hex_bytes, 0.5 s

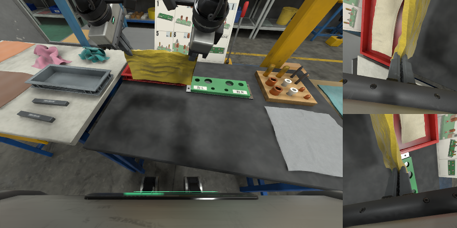R 68 193 366, -7 89 46, 15 -45 88, 2. L -143 194 399, 21 88 42, -14 45 -88, 2. Base. Head 0 55. Camera 1204, 0 82 57, 100 0 0

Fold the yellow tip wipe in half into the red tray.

9A8AE89A86898037B6FD15FF50D93197B80B839FD0800800800800800
